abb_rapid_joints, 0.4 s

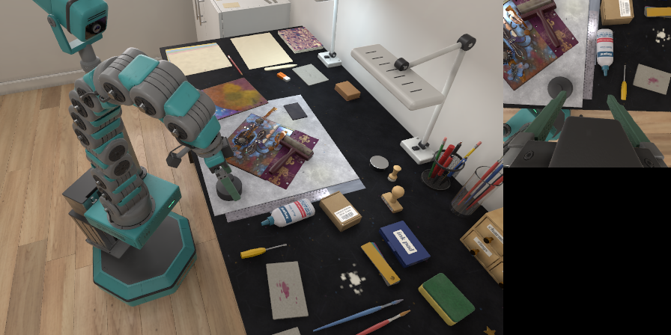R joints 10 3 0 12 14 36 -47, 512 -1 899, 24 18 -95, 67 -74 3, 80. Torso joints 209. Camera 772 -427 1513, -29 60 -75, 90 44 1
MoveAbsJ [10.2,3.2,-0.1,12.2,13.9,36.2,-46.7], vmax, fine, tool0;
g_MoveTo 80.0;
Set_torso [209.3];

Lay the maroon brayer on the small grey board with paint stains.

MoveAbsJ [1.5,4.7,-0.2,11.0,19.5,36.2,-51.8], vmax, fine, tool0;
